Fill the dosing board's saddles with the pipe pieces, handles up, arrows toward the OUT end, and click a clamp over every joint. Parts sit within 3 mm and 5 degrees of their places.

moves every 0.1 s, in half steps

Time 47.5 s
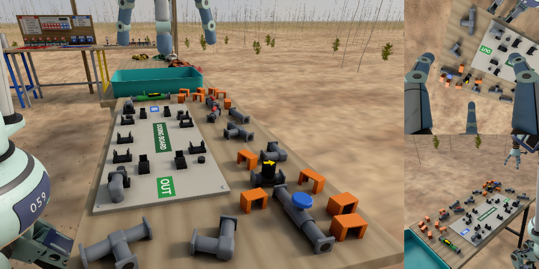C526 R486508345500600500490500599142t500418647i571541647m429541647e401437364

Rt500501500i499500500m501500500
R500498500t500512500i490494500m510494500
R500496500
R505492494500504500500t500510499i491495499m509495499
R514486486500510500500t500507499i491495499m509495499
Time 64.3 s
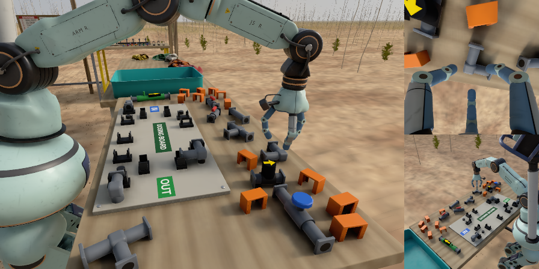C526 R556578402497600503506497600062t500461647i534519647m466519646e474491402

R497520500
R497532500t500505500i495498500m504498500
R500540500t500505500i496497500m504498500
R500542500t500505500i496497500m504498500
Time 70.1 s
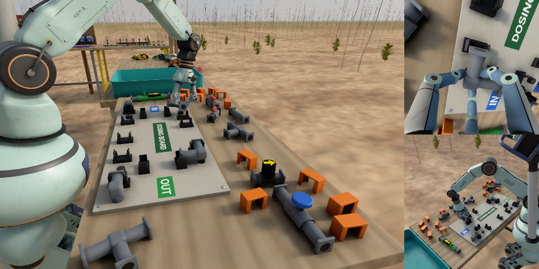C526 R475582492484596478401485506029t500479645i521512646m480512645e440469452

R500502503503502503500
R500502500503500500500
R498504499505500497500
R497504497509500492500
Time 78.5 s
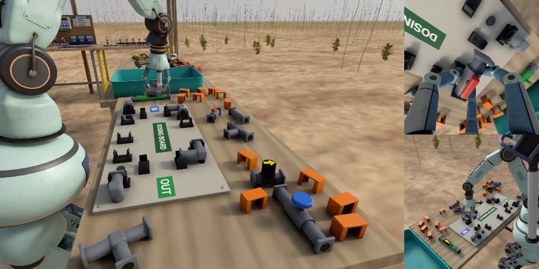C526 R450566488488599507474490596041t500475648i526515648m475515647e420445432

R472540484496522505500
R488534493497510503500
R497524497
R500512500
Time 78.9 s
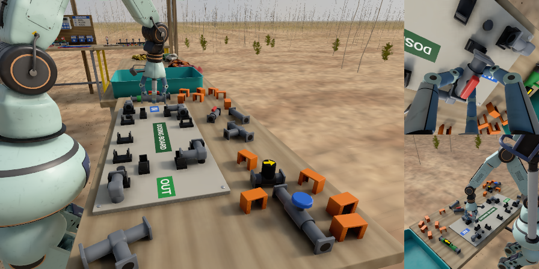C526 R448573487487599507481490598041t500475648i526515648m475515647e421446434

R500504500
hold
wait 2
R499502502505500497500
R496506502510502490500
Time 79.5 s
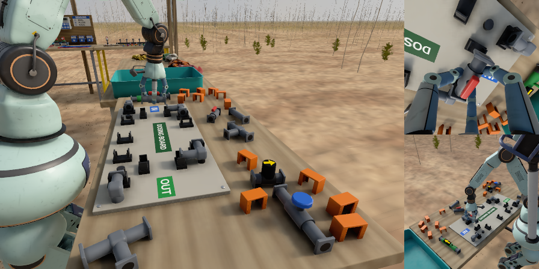C526 R448574487488599509480489597041t500475648i526515648m475515647e421446434

R496508499510502488500
R497512497509500489500
R498518499509500495500
R500522497510500498500
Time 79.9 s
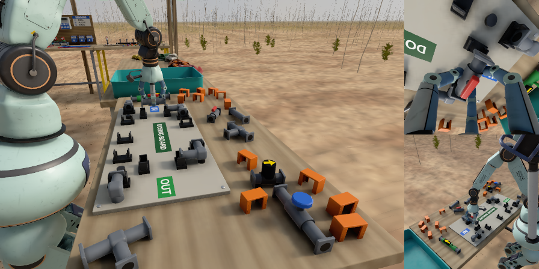C526 R447576487495599515480484597041t500475648i526515648m475515647e420445433

R502518494
R504510495501500498500
R504506498496500499500
R506504499490500502500
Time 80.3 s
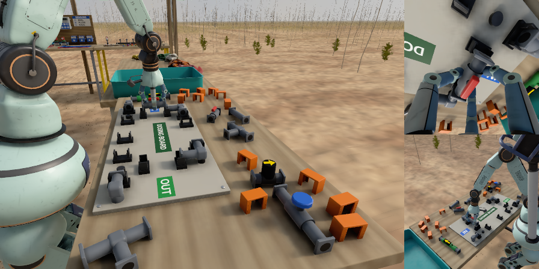C526 R448579486496598517480482596041t500475648i526515648m475515647e422446434

R503504503485500506500
R503506505482500506500
R502508504482500506500
R500510503485500503500
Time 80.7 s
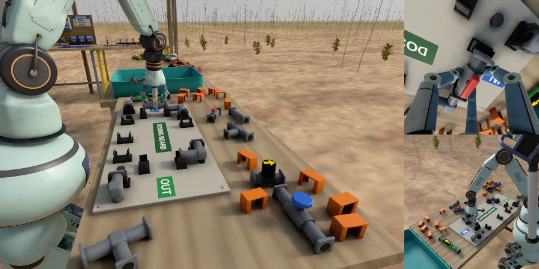C526 R448580486492599507480492598040t500475648i526515648m475515647e424449439

R497516503490498497500
R496522502495498491500
R496518502499500489500
R496512502500502490500
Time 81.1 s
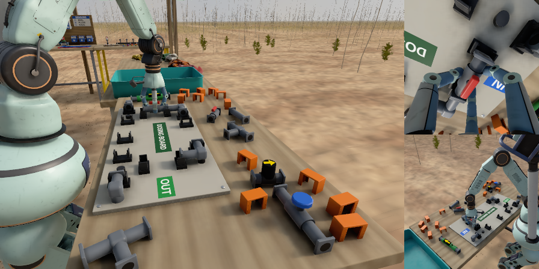C526 R448584487497600500480499598040t500474648i526515648m475515647e424451442

R499508502501500493500t500505498i494497498m506491497
R500504500500500497500t500507497i491496497
Rt500510496i489494496
Rt500514494i488492495
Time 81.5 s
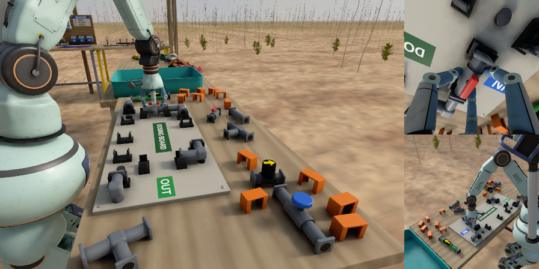C526 R447585487500600501480499598040t500473647i524516647m476515647e423451443

Rt500518493i489491495
Rt500519492i491488495
hold
hold
R502502501t500501500i501498500m503495499
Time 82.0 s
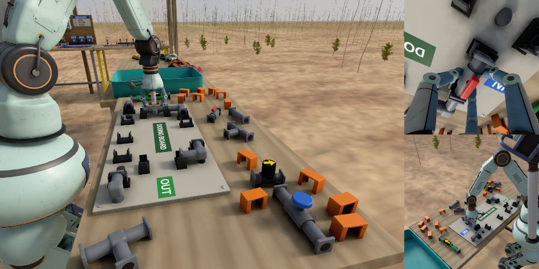C526 R447585487500600501480499598038t500474647i522516646m476515647e423451442

Rt500499500i499500500m500499500
R500502503t500498500i502501500m498501500
Rt500497500i503502500m496502500
R500500503t500490499i510504500m490505500
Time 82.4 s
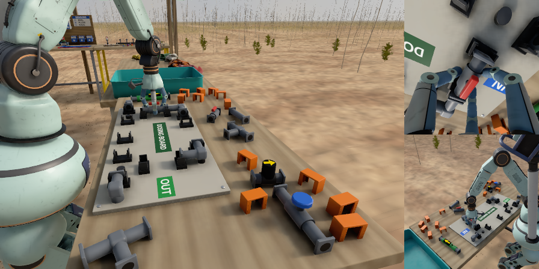C526 R448585487500600500480500598044t500470647i524518647m474517647e423451443

R499500504t500489499i509503500m489505500
Rt500494499i506501500m490504499
R500498503m498500500
R500496500i501499500m502498500
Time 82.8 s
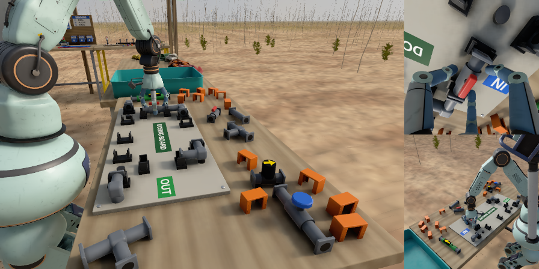C526 R447585488500600500480500598061t500462646i532519647m465520647e423451443

R500490500t500501500
R500474500
R500456500m501499500
R499440502
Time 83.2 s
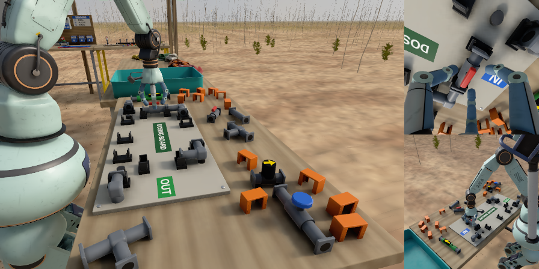C526 R447580488500600501480499598059t500463646i532519647m467519647e421449440

R496434507
R490440531500498500500
R483452558
R476464589499496502500
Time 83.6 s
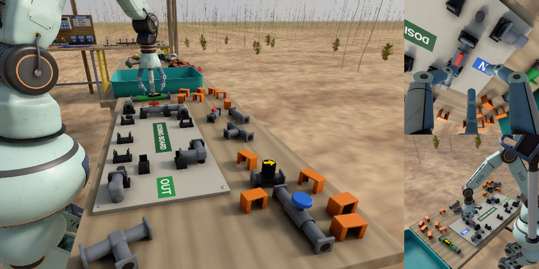C526 R445566497500600500479500598058t500463646i532519647m468518647e417445437

R471474611499494502500
R467486621500494500500
R465496621502494501500
R465508621
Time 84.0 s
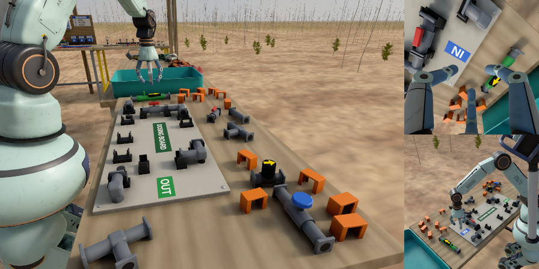C526 R438563523499600500474500597058t500463646i532519647m468518647e416453450

R466518620502496501500
R469530612502494501500
R472540599503494500500
R481548570
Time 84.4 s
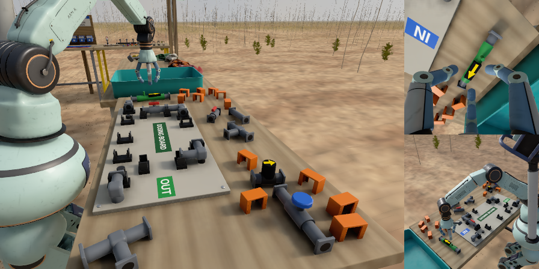C526 R431570546499600499471500596058t500463646i532519647m468518647e414468468

R489550538
R497540516
R502524504
R501512498
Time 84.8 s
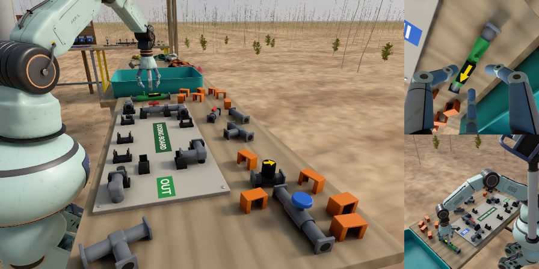C526 R430577549499600500471500596058t500463646i532519647m468518647e414474473

R501508498
hold
R500500500
hold
hold
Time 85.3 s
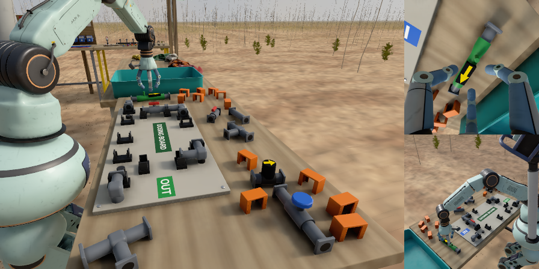C526 R430578549499600501471499596058t500463646i532519647m468518647e414475473

R500512500i499499500m501500500
R498524499t500507499i491494498m509495498
R498536499t500503500i497498500m503499500
R499544502t500510497i487493496m513493496
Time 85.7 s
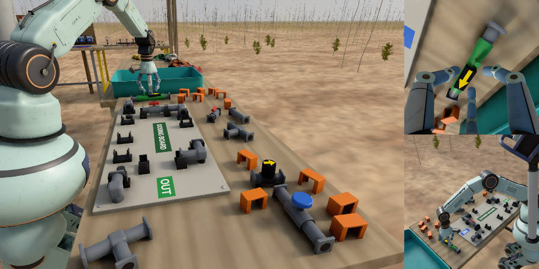C526 R430584549499600501471499596048t500467646i527515646m472516646e415477475

R499542502500498500500t500499501i502502501m498501501
R500534500t500498501
R500520500
R498510499
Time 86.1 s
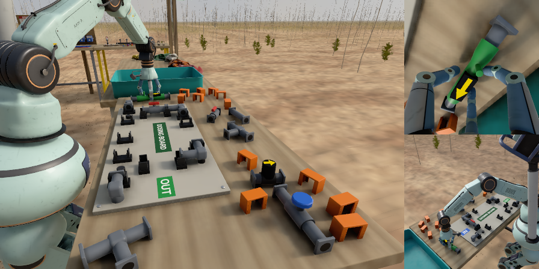C526 R430590549499600500470499595051t500466647i528517647m471517647e415480477

hold
R500500500i501500500
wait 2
Rt500513501i497498500m503498500
hold
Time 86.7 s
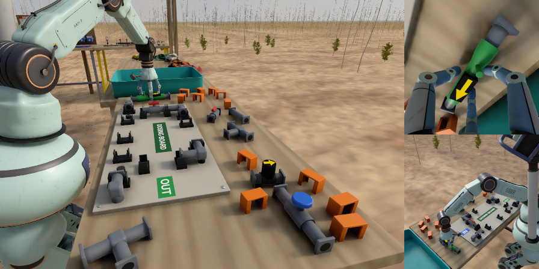C526 R430590549499600500470499595046t500472648i528516647m472516647e415480477

Rt500514500
Rt500514498m502499500
Rt500519495i498498499m503497499
Rt500521493i497495499m504494499
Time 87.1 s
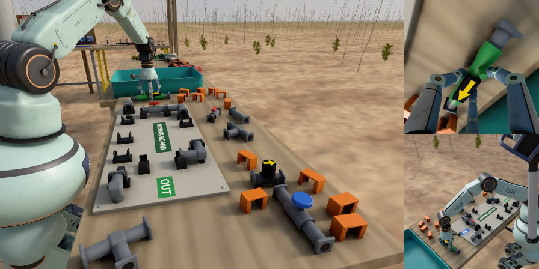C526 R430590549499600500470499595041t500481649i527520647m473520647e415480477

Rt500523489i496491498m505490497
Rt500521488i496486497m506484496
Rt500518489i495482496m508481495
hold
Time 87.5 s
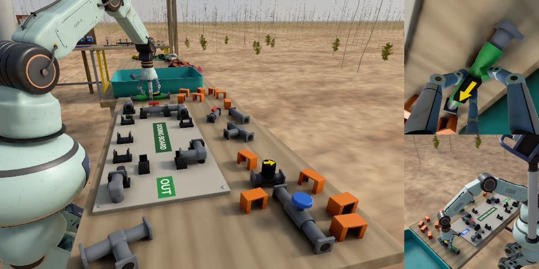C526 R430590549499600501470499595040t500481648i527519647m473519647e415480477

hold
hold
R500498500
R500490500
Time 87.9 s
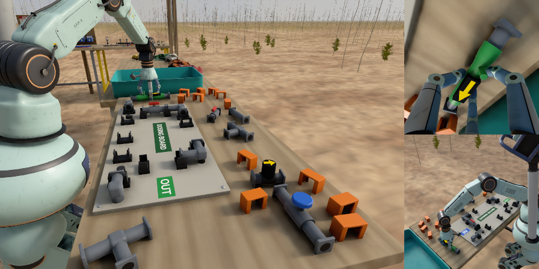C526 R430590549499600500470499595040t500480648i527517647m474518647e415480477

R503472497500502500500
R505456488500506500500
R516438469500512500500
R526428449500520503500
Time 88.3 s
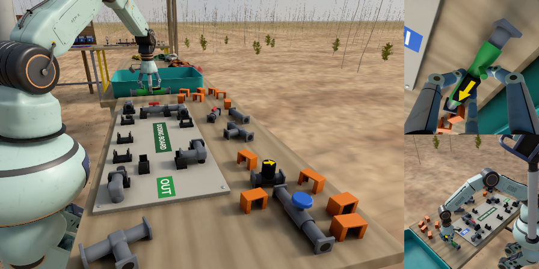C526 R432582546499600501474499597040t500480648i527517647m474518647e415474472

R536432428500528503500
R545442415500534503500
R548452407500538503500
R548462405499538504500
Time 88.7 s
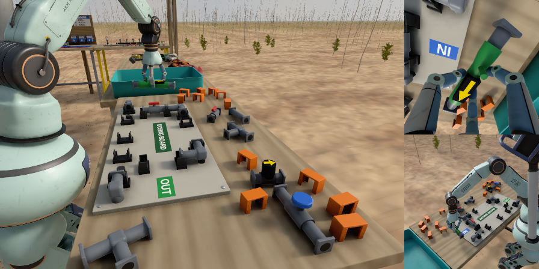C526 R442568526497600503502497600040t500480648i527517647m474518647e418459457

R549468403499538504500
R549474403497538503500
R549478403497540503500
R550480401497540503500
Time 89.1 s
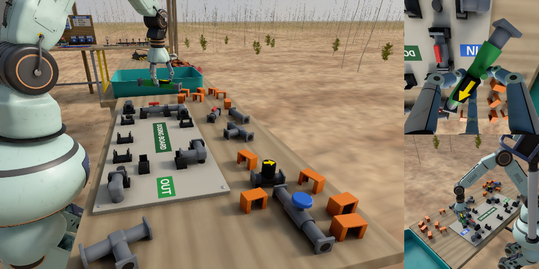C526 R452562505495600503532498595040t500480648i527517647m474518647e420450443

R550484401499540504500
R550488401499540504500
R549490403497538503500
R549492403496538505500
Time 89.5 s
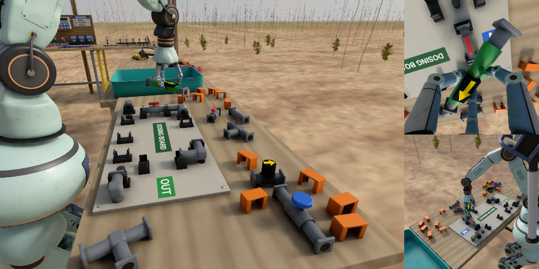C526 R463560483493600505558500581040t500480648i527517647m474518647e421444430

R550496401496540505500
R550500401497540503500
R550502401497540503500
R549504403496540505500
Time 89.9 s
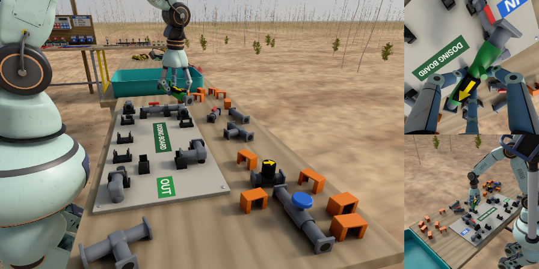C526 R474560462491599506580504560040t500480648i527517647m474518647e422442422

R552508403496540505500
R551514404496538505500
R548522407496536505500
R543526416496532505500
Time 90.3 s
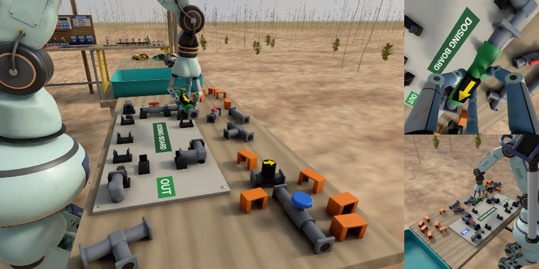C526 R483563443489599507592508538040t500480648i527517647m474518647e427443417

R531532437496524502500
R520538460497516500500
R510534482497508500500
R504524495
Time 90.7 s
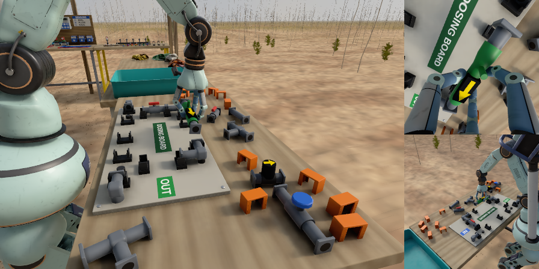C526 R488570434488599507596510525040t500480648i527517647m474518647e434447416

hold
R499502502
hold
hold
hold
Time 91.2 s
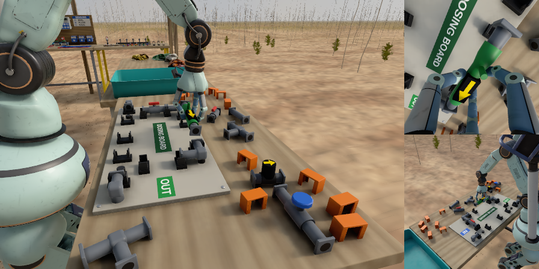C526 R488572434488599507596510525040t500480648i527517647m474518647e435447416

R500502503496502499500
R503508505491502498500
R503514505489500501500
R503518505489500504500
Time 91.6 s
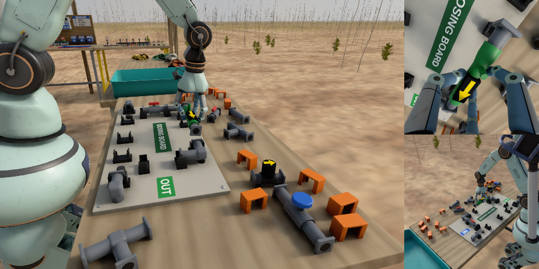C526 R488573434489599503597510524040t500480648i527517647m474518647e436449418

R503524503491500505500
R506526499493500505500
R505518497
R505508497
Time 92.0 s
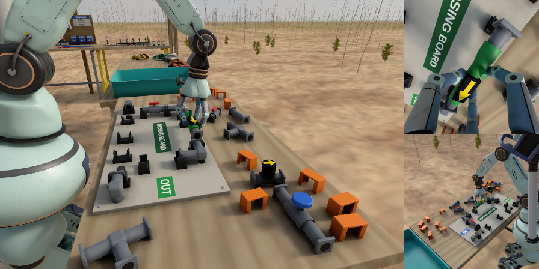C526 R489579434485599496596515523040t500480648i527517647m474518647e441452420

R503502497502500494500
R501500496506500489500
R498502496510500488500
R497506497513500487500
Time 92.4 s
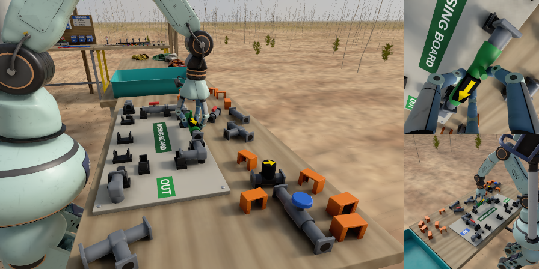C526 R489579434491600501597508524040t500480648i527517647m473518647e439451419

R496508499512500489500
R497510500508500491500
R496514502502500491500
R496518502498500490500
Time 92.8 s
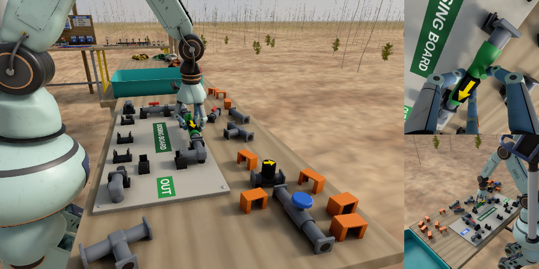C526 R489582434499600506597499524040t500479648i527517647m473517647e438449417

R496516502493500489500
R496510502492500491500
R499504502
R500502500
